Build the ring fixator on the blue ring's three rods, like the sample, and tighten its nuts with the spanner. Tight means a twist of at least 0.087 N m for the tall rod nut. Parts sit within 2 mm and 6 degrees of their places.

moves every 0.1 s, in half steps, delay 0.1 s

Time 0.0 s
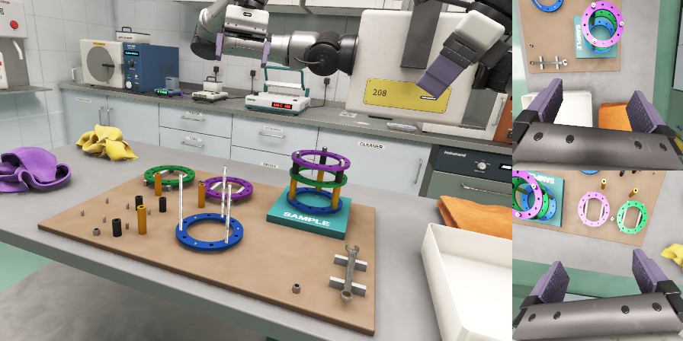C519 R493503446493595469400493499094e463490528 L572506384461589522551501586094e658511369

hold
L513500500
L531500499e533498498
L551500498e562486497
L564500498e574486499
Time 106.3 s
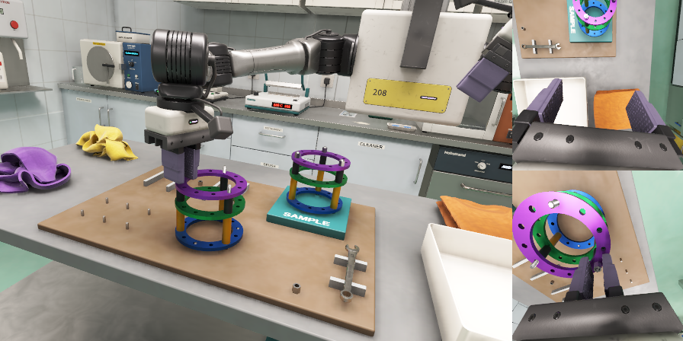C519 R474548371500600500457500410017e474508453 L588507384461589522551501586094e675509369

R500500500500392500500
R498500501500392500500
R500500500500392500500
R500500500500392500500
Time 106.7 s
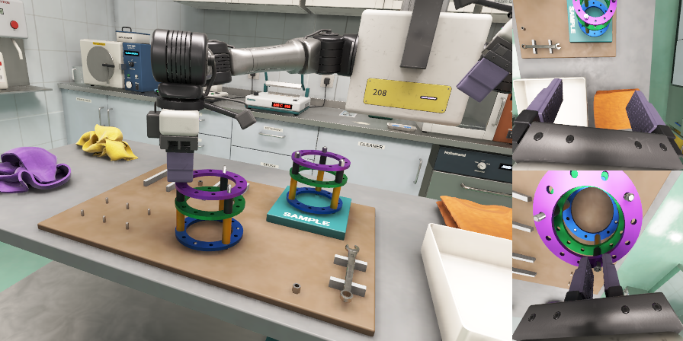C519 R474548372500600500536500407017e473506453 L588507384461589522551501586094e675509369

R502500499500392500500
R500498500500392500500
R500500500500416500500
R500500500502458499500
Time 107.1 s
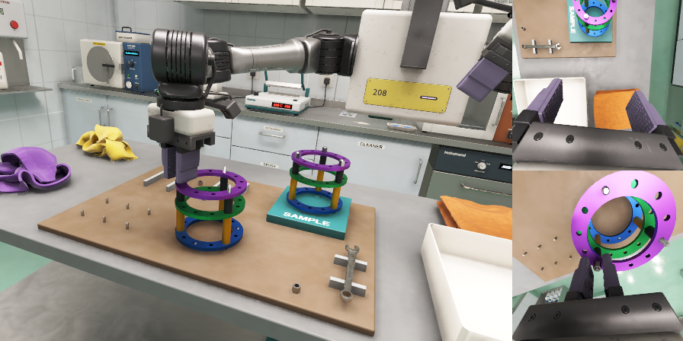C519 R474548371500600500589500455017e473505453 L588507384461589522551501586094e675509369

hold
R500500500500500500500
hold
hold
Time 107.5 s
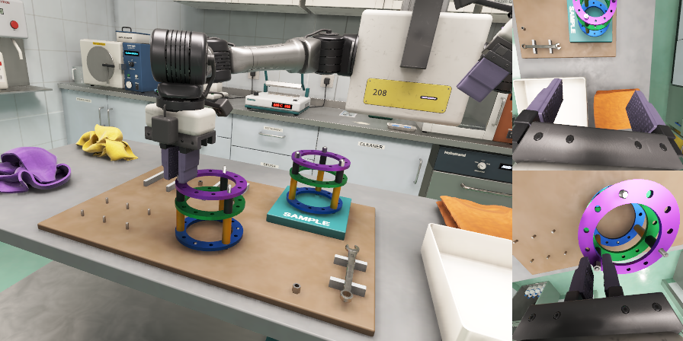C519 R474548372500600500591500459017e473505453 L588507384461589522551501586094e675509369

hold
R501500502500500500497
R501500502500500500496
hold
hold
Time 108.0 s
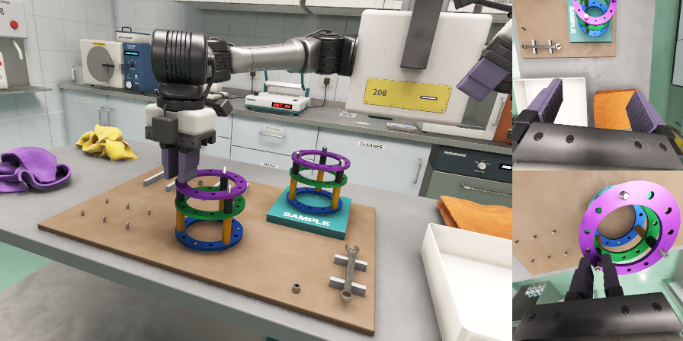C519 R474548372500600500591500459013e473505453 L588507384461589522551501586094e675509369

R502500499500500500497
hold
R500500500500500500497
hold
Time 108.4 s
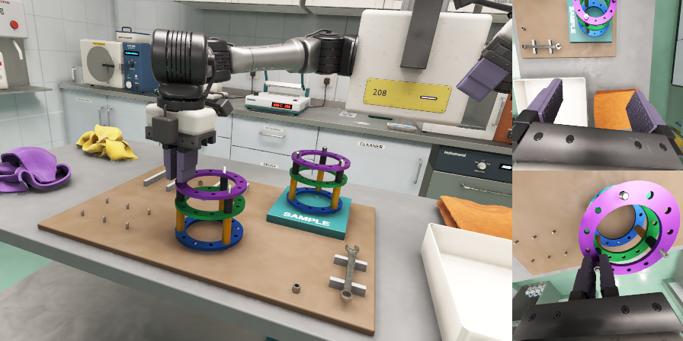C519 R474548372500600500591500459009e473505453 L588507384461589522551501586094e675509369

hold
hold
R500500500500524500500
R500500500500566500500
R500500500500598500500
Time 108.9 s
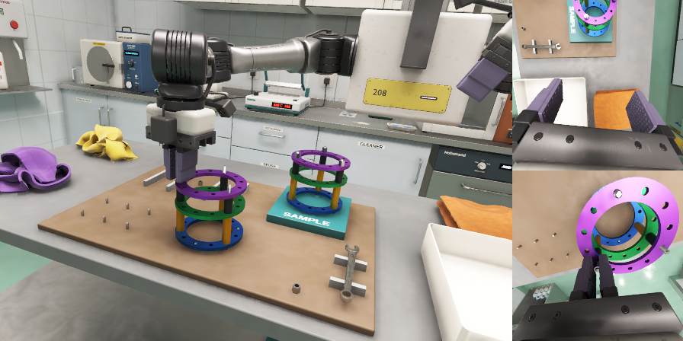C519 R474548372501600500580500440009e473505453 L588507384461589522551501586094e675509369

R500500500500608500500
R500500500500608500500
R500500500500608500500
R500500500500608500500
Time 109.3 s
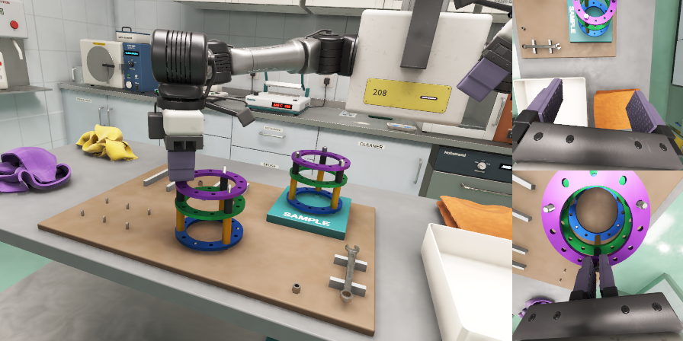C519 R475548372501600500512500401009e473507453 L588507384461589522551501586094e675509369

R500500500500608500500
R500500500500608500500
R500500500500608500500
R499500503502608499500
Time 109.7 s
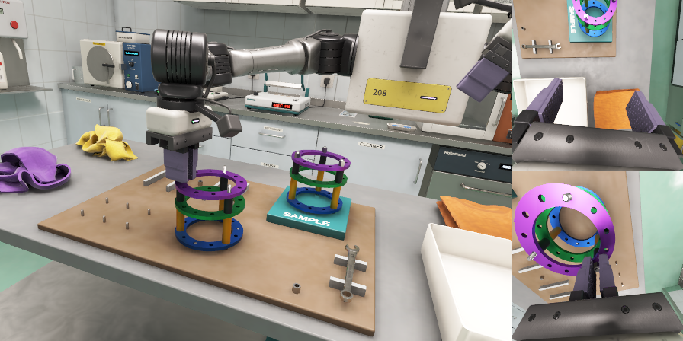C519 R474548371500600500437500422009e474508453 L588506384461589522551501586094e675509369

R499500503502608499500
R501500502501608502500
R501500502501608502500
R500500500500608500500
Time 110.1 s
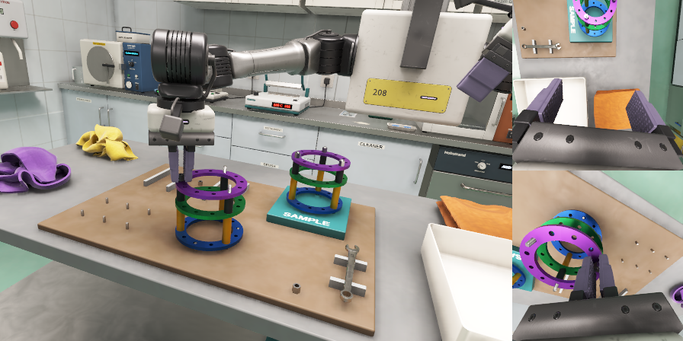C519 R475548371500600500400500491009e474509453 L588506384461589522551501586094e675509369

R498502501500608500500
R501500502500608500500
R501500502500608500500
R501500502500608500500
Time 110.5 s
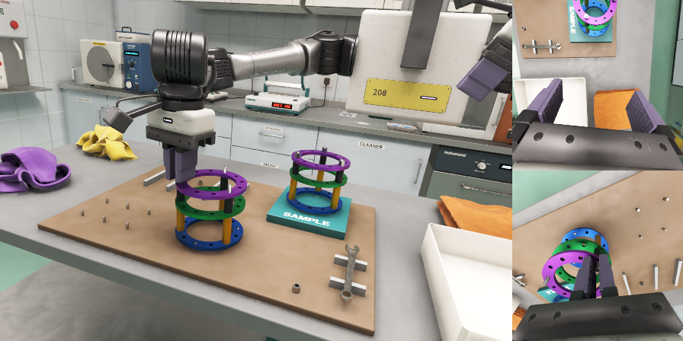C519 R474548372500600500425500566009e474511453 L588506384461589522551501586094e675509369

R500502500502608499500
R500502500502608499500
R501500502500608500500
R503500501501608502500
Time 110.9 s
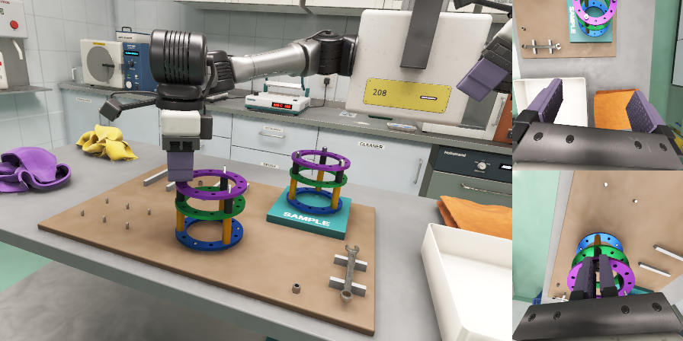C519 R474548372500600500495500600009e475513453 L588507384461589522551501586094e675509369

R502500499500608500500
R500500500500608500500
R500500500500608500500
R500500500500584500508
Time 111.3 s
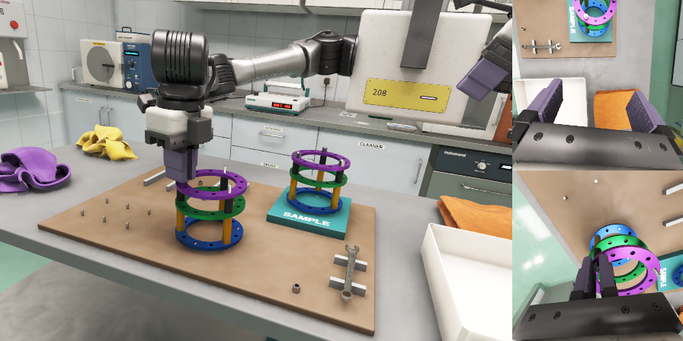C519 R474548372500600500569500573009e476515452 L588507384461589522551501586094e675509369

R500500500500542500500
hold
hold
hold
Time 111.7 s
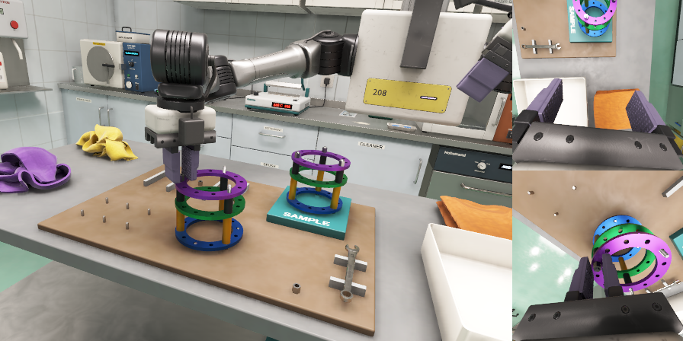C519 R474548372500600500581500559017e476515452 L588507384461589522551501586094e675509369

hold
R500500500500476500500
R500500500500434500500
R500500500500404500500
R500500500500394500500
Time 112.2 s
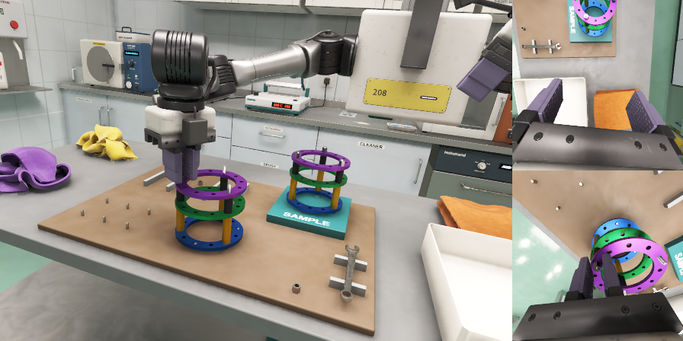C519 R474548372500600500558500581017e476514452 L588507384461589522551501586094e675509369

R500500500500392500500
R500500500500390500500
R500500500502390499500
R500500500500392500500
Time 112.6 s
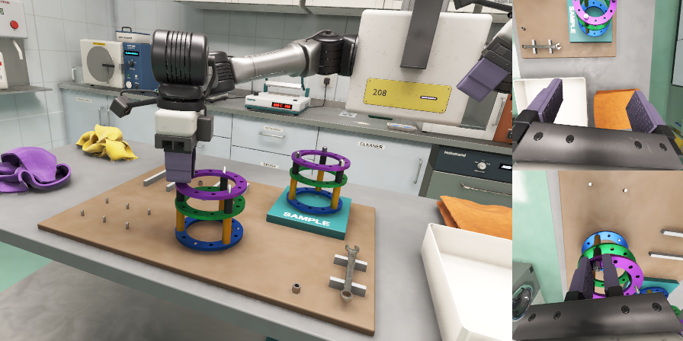C519 R474548372500600500482500598017e475512453 L588507384461589522551501586094e675509369

R500500500499392498500
R500500500500392500500
R500500500500392500500
R500500500500392500500
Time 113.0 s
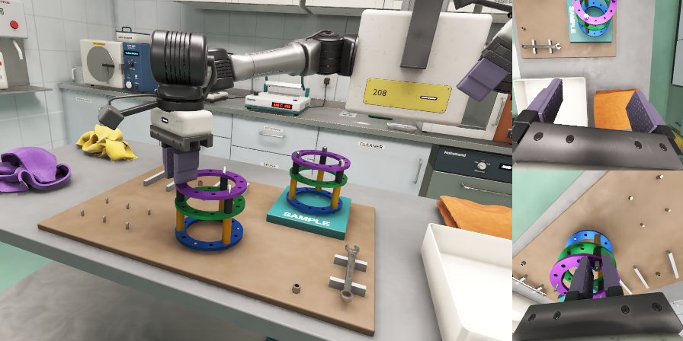C519 R474548372500600500416500555017e474510453 L588507384461589522551501586094e675509369

R500500500500392500500
R500498500500392500500
R500500500500392500500
R500500500500392500500
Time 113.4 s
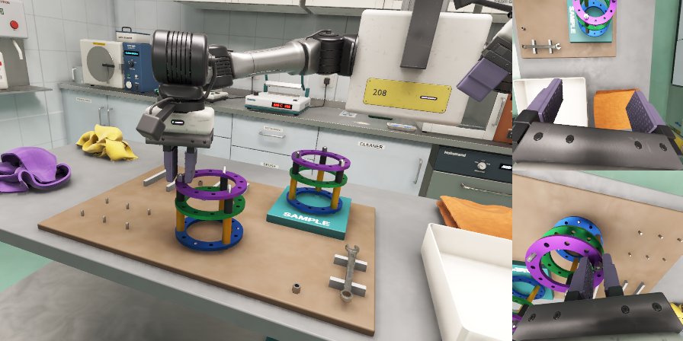C519 R474548372500600500403500478017e474509453 L588507384461589522551501586094e675509369

R500500500500392500500
R500500500499392498500
R500500500501392497500
R500500500500392500500
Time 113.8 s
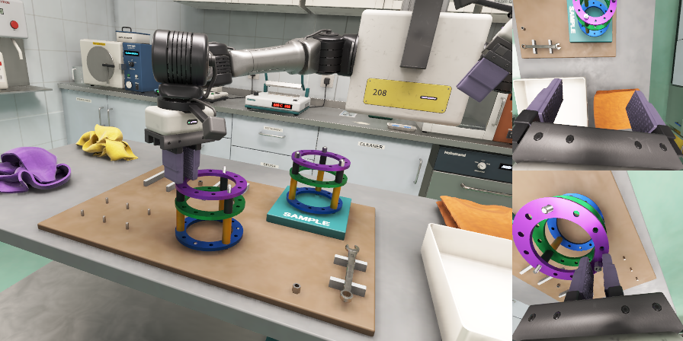C519 R474548372501600500449500414017e474507453 L588507384461589522551501586094e675509369

R500500500500392500500
R500500500500392500500
R500500500500392500500
R500500500500392500500
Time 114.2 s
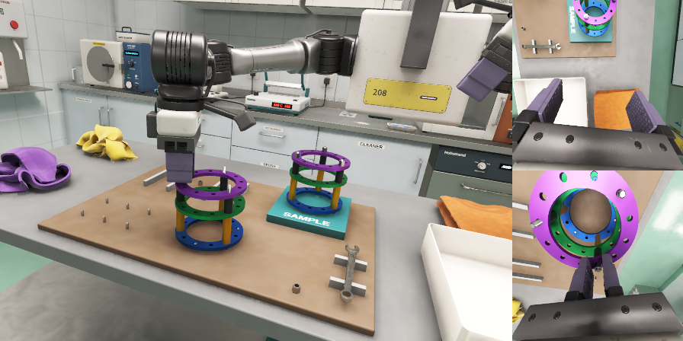C519 R474548372500600500526500404017e473506453 L588507384461589522551501586094e675509369

R500498500500392500500
R500500500500392500500
R500500500500416500500
R500500500500460500500
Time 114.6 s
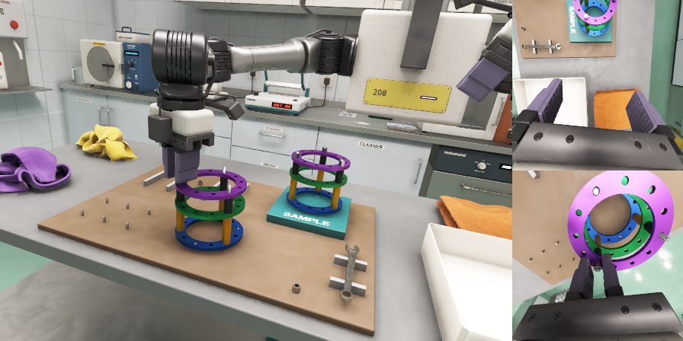C519 R474548372500600500587500450017e473505453 L588507384461589522551501586094e675509369

R500500500500490500500
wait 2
R500500500500500500497
R500500500500500500496
hold
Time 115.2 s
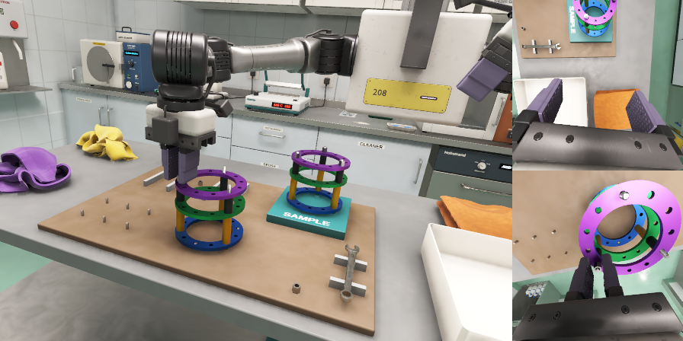C519 R474548372500600500591500459017e473505453 L588507384461589522551501586094e675509369

hold
R500500500500500500497
hold
R500500500500500500497
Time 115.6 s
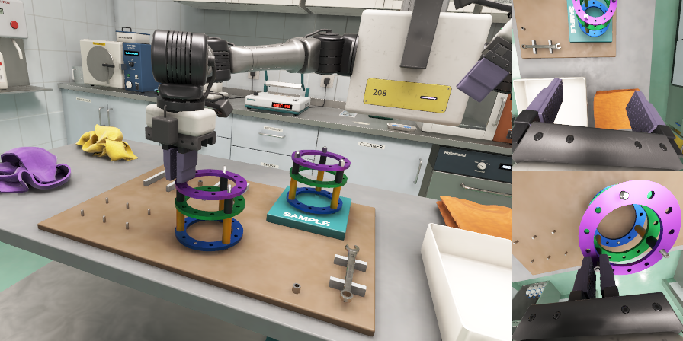C519 R474548372500600500591500459010e473505453 L588507384461589522551501586094e675509369

hold
hold
hold
R500500500500524500500
R500500500500566500500
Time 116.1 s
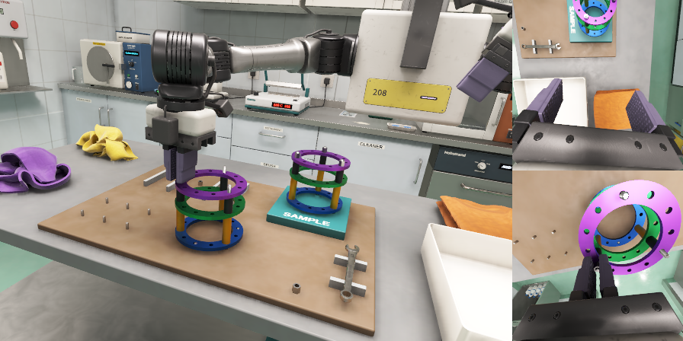C519 R474548372500600500588500453009e473505453 L588507384461589522551501586094e675509369

R500500500500598500500
R500500500500606500500
R500500500500608500500
R500500500500608500500
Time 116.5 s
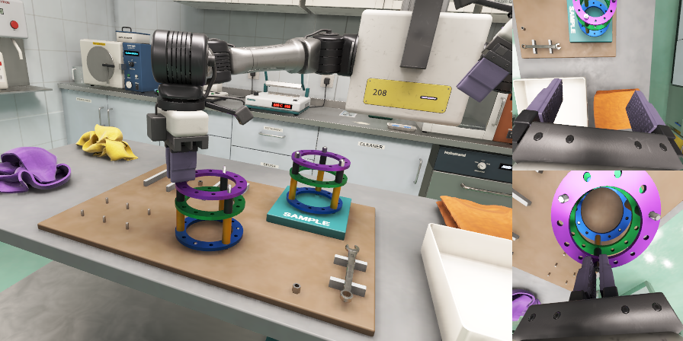C519 R474548372500600500532500405009e473506453 L588506384461589522551501586094e675509369

R500500500500608500500
R500500500500608500500
R500500500500608500500
R500500500500608500500
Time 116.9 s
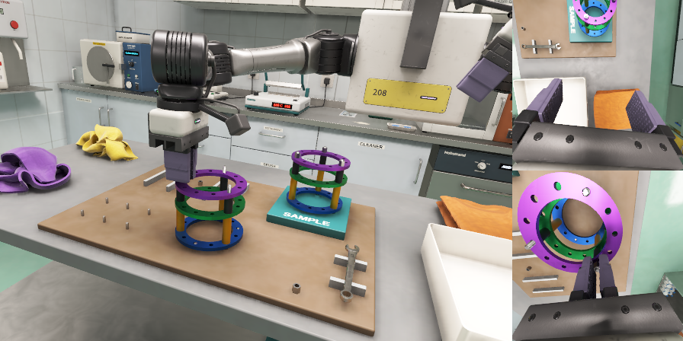C519 R474548371500600500454500411009e474507453 L588507384461589522551501586094e675509369

R501500502500608500500
R501500502500608500500
R501500502500608500500
R501500502500608500500
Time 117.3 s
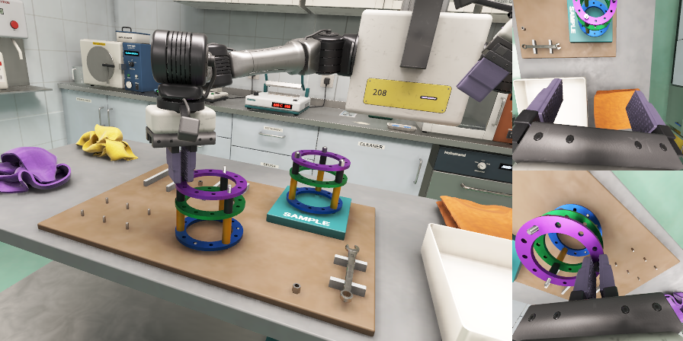C519 R474548371500600500404500471009e474509453 L588506384461589522551501586094e675509369

R500500500500608500500
R500500500502608499500
R501500502502608499500
R501500502500608500500
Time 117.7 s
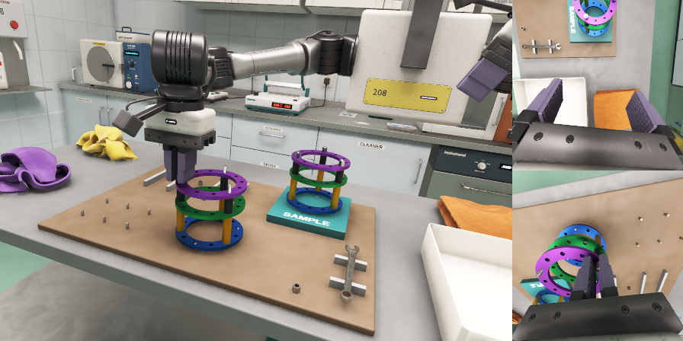C519 R474548371500600500413500549009e474510453 L588506384461589522551501586094e675509369

R501500502500608500500
R500502500500608500500
R500502500500608500500
R500500500500608500500
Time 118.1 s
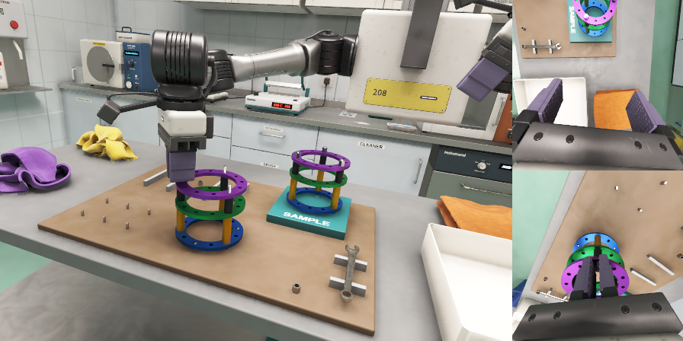C519 R474548372500600500475501597009e475512453 L588506384461589522551501586094e675509369

R503500501502608499500e507518496
R502500499502608499500
R500500500500608500500
R500500500500608500500
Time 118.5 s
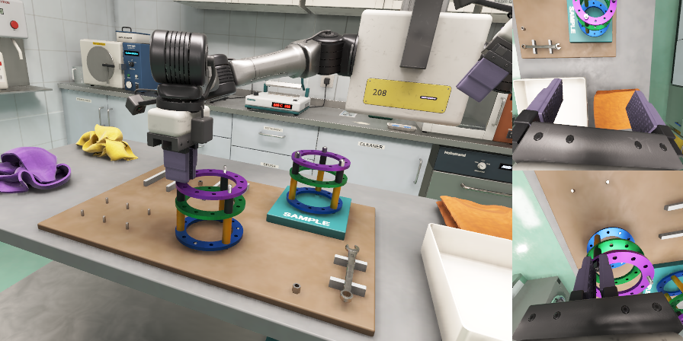C519 R474548372500600500553500585009e476515452 L588507384461589522551501586094e675509369

R500500500500584500508
R500500500500542500500
hold
hold
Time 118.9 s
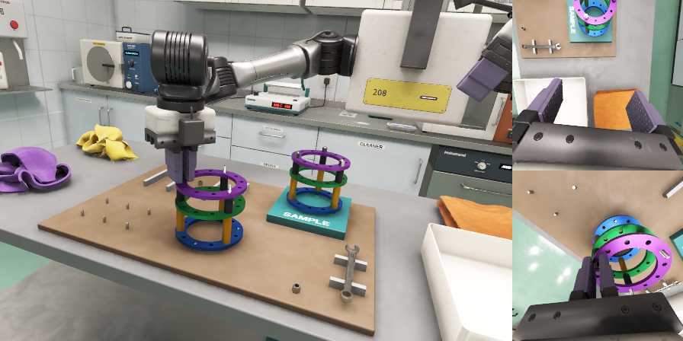C519 R474548372500600500581500559012e476516452 L588507384461589522551501586094e675509369

hold
hold
R500500500500476500500
R500500500500432500500
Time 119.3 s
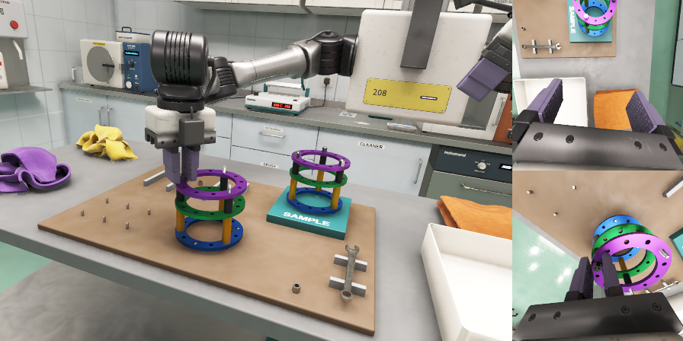C519 R474548372500600500577500564017e476516452 L588507384461589522551501586094e675509369

R500500500500402500500
R500500500500394500500
R500500500500392500500
R500500500500392500500
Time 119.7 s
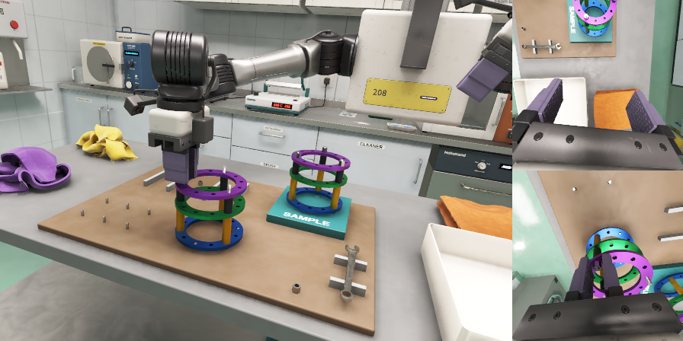C519 R475548372501600500512500599017e475514453 L588507384461589522551501586094e675509369

R500500500500392500500
R500500500500392500500
R500500500500392500500
R500500500500392500500
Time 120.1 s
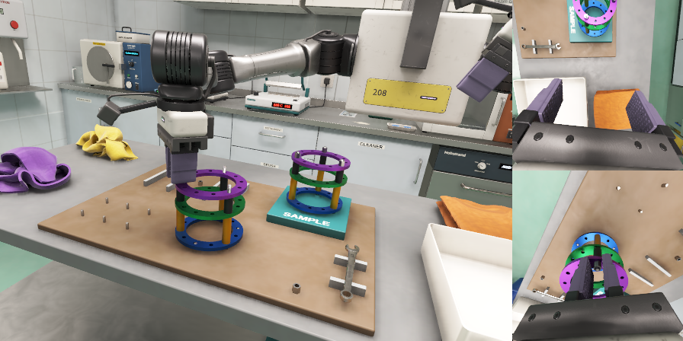C519 R474548372500600500436500577017e475512453 L588507384461589522551501586094e675509369

R500500500500392500500
R500500500500392500500
R500500500500392500500
R500500500499392498500
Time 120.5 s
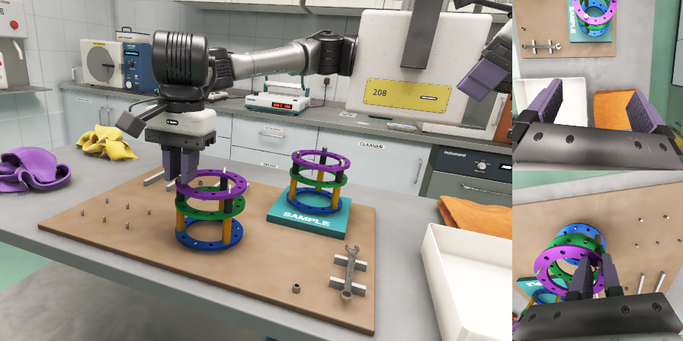C519 R475549372500600500400500508017e474510453 L588507384461589522551501586094e675509369

R500500500499392498500
R498500501500392500500
R500500500500392500500
R500500500500392500500
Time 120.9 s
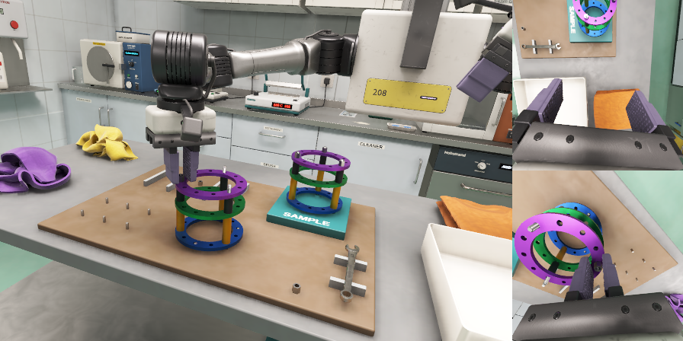C519 R474549372500600500425500433017e474508453 L588507384461589522551501586094e675509369

R500500500500392500500
R500498500500392500500
R500500500500392500500
R500500500500392500500
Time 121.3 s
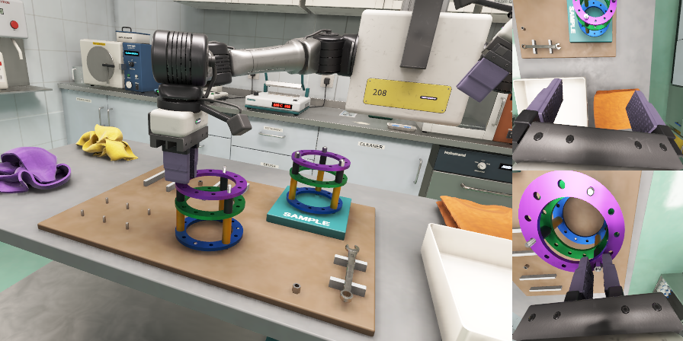C519 R474548372500600500497500400017e473507453 L588507384461589522551501586094e675509369

R500500500500392500500
R500500500500392500500
R500500500500392500500
R500500500500392500500
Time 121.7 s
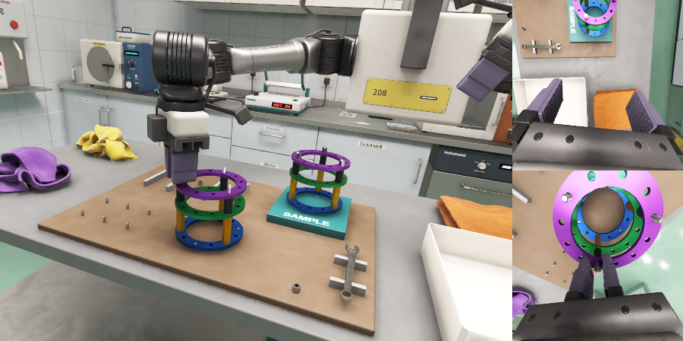C519 R474548372500600500570500428017e473506454 L588507384461589522551501586094e675509369

R500500500502416499500
R500500500502458499500
hold
hold
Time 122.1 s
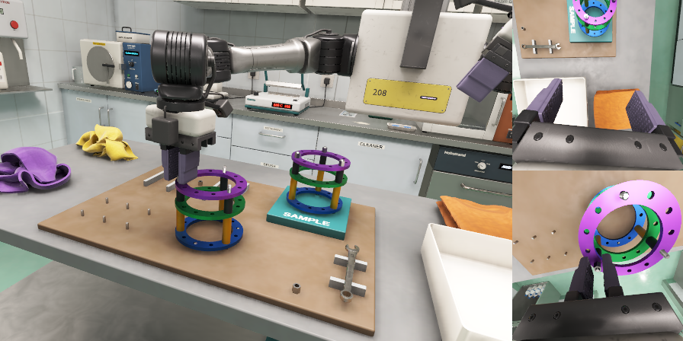C519 R474548372500600500592500460017e473505453 L588507384461589522551501586094e675509369

R500500500500502500497
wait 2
R500500500500500500496
hold
R500500500500500500497
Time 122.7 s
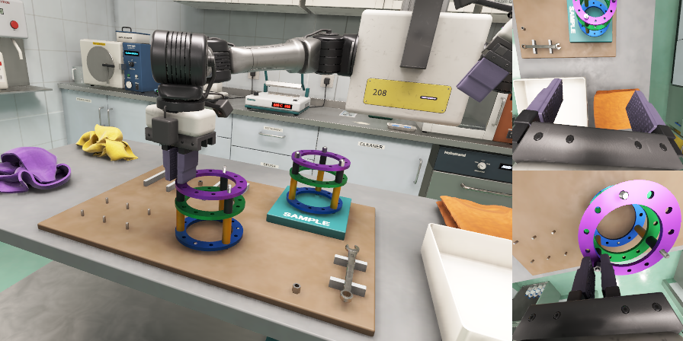C519 R474548372500600500591500459012e473505453 L588507384461589522551501586094e675509369

hold
hold
R500500500500506500500
R500500500500542500500
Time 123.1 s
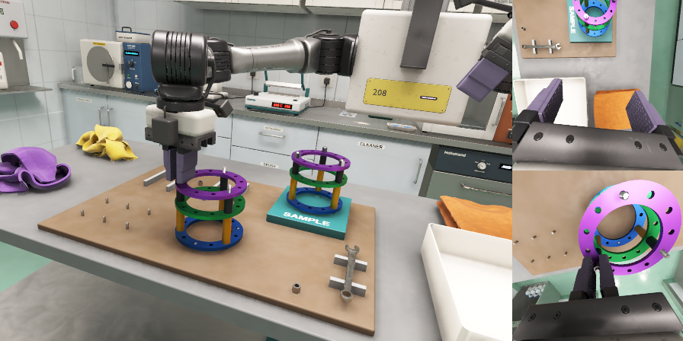C519 R474548372500600500591500459010e473505453 L588507384461589522551501586094e675509369

R500500500500582500500
R500500500500600500500
R500500500500604500500
R500500500500604500500
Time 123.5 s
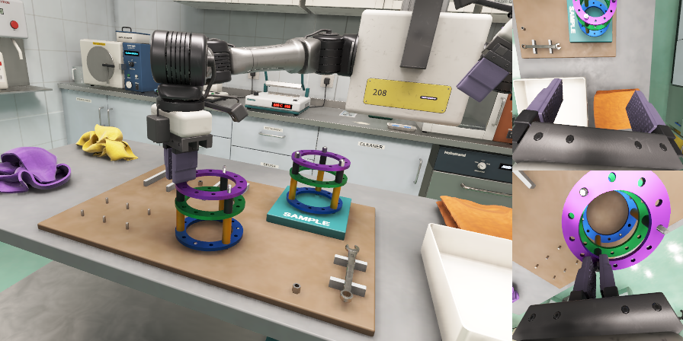C519 R474548372501600500553500415010e473506453 L588507384461589522551501586094e675509369

R500500500501604502500
R500500500501604502500
R500500500500602500500
R500500500500604500500
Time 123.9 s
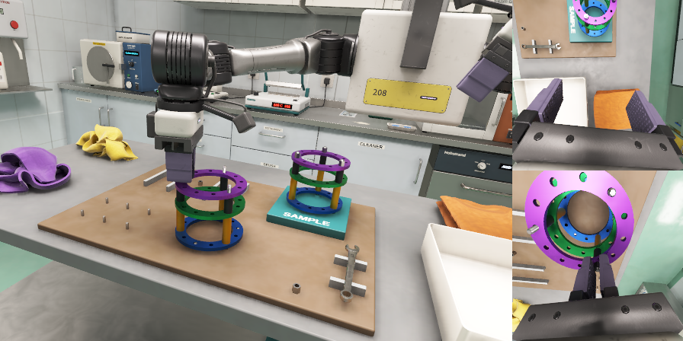C519 R474548372500600500478500402010e474507453 L588507384461589522551501586094e675509369

R500500500500604500500
R501500502500604500500
R501500502500604500500
R500500500500604500500
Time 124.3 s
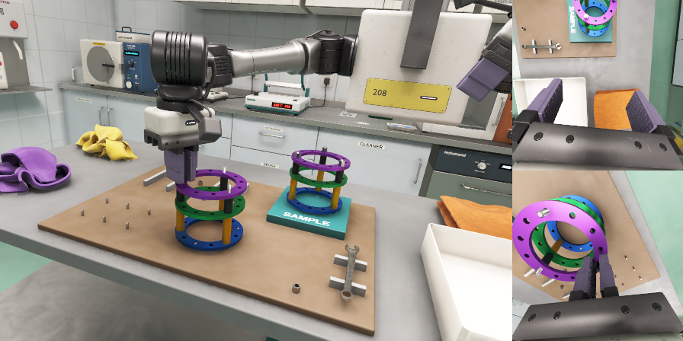C519 R474548371501600500416501445010e474509453 L588506384461589522551501586094e675509369

R500500500501602502500
R501500502501604502500
R501500502500596500500
R500502500500560500500
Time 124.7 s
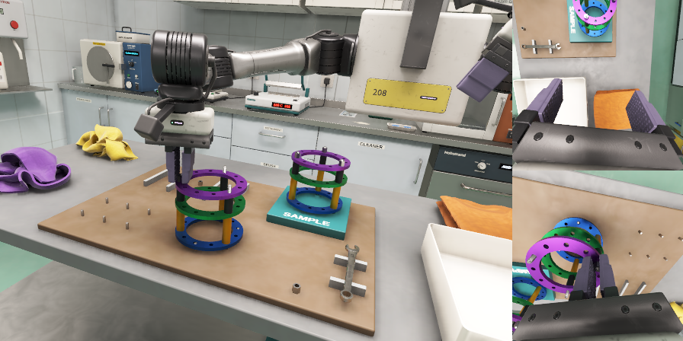C519 R474548372500600500402500518010e474510453 L588506384461589522551501586094e675509369

R500500500500522500511
hold
hold
hold
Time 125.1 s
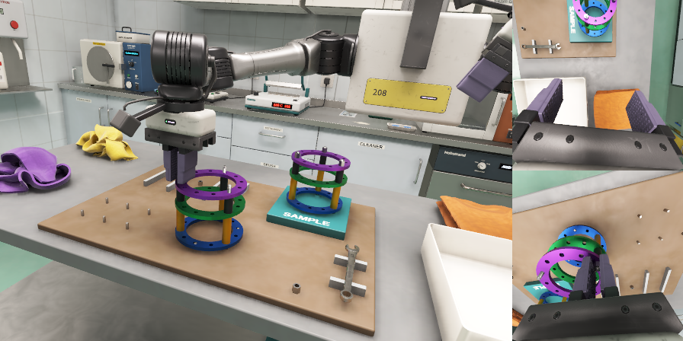C519 R474549372500600500407500536017e474510453 L588507384461589522551501586094e675509369

R500500500
hold
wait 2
R499476503496502502504
R500454509490504503500
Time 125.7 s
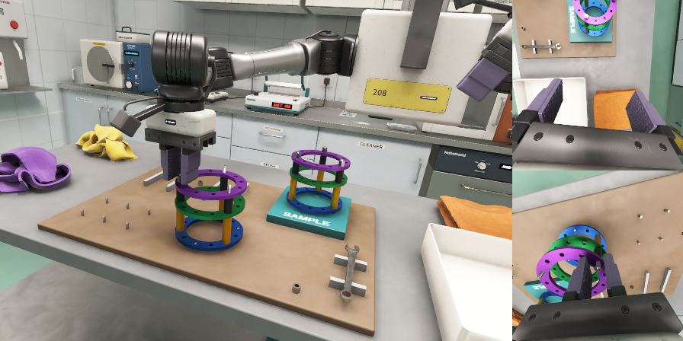C519 R475547372500600499407500536021e474510453 L588507384461589522551501586094e675509369

R497460524487506505500
R496486545488508506500
R498512569484510508500
R499530584480512508500
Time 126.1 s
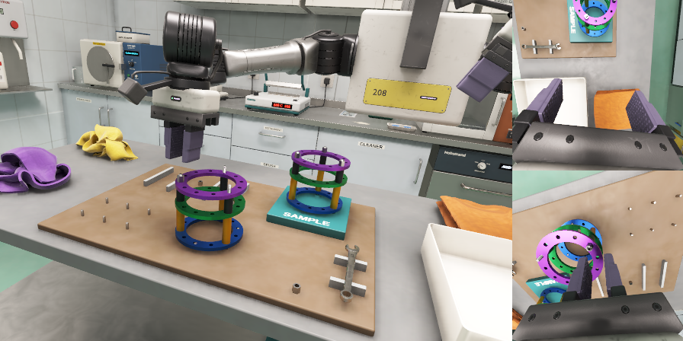C519 R474542381494599488409500541021e467509466 L588506384461589522551501586094e675509369

R497538594478512509500
R496540595479510511500
R495538593481510510500
R496538592481512510500
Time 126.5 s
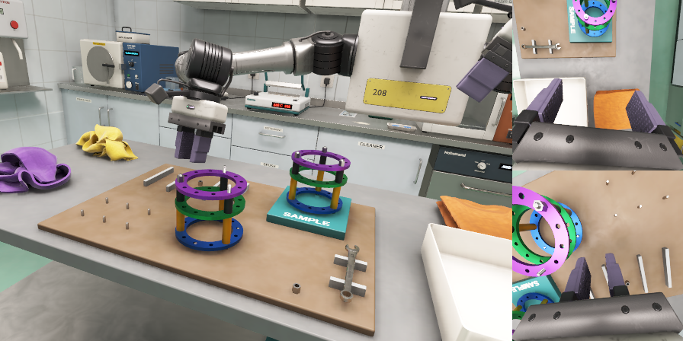C519 R473551401485595474413500549025e461510493 L588507384461589522551501586094e675509369

R496538595479512511500
R496538592480512513500
R497540581483510511500
R497542563485508510500
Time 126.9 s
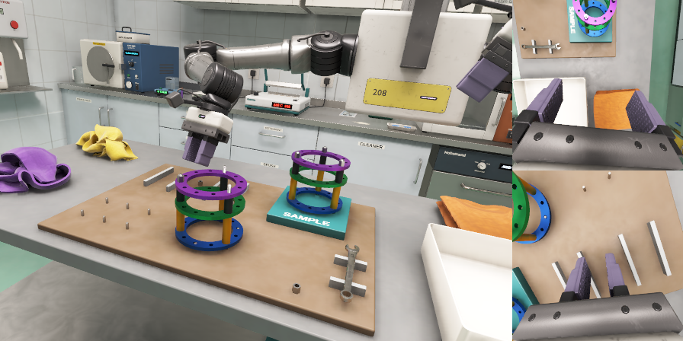C519 R472559420474589462417500556025e461505515 L588507384461589522551501586094e675509369

R498540535489506508500
R500536513493504504500
R498522501
R497508499
